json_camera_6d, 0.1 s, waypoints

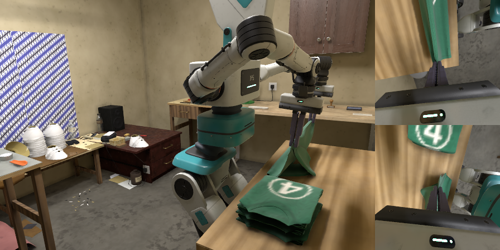R 372 63 898, -4 95 30, -83 -20 52, 4. L 581 -24 1204, -4 95 29, -83 -19 52, 3. Base. Camera 1212, -4 -97 -24
{"right": {"position": [0.372, 0.063, 0.898], "rotation": [-0.550, 0.225, -0.804, -0.834, -0.197, 0.515], "gripper": 0.004}, "left": {"position": [0.581, -0.024, 1.204], "rotation": [-0.550, 0.226, -0.804, -0.834, -0.193, 0.516], "gripper": 0.003}, "base": [0.000, 0.000, 0.000]}

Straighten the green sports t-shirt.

{"right": {"position": [0.345, 0.043, 0.911], "rotation": [-0.550, 0.222, -0.805, -0.834, -0.187, 0.519], "gripper": 0.004}, "left": {"position": [0.555, -0.044, 1.217], "rotation": [-0.549, 0.225, -0.805, -0.835, -0.182, 0.519], "gripper": 0.004}, "base": [-0.001, 0.000, 0.000]}
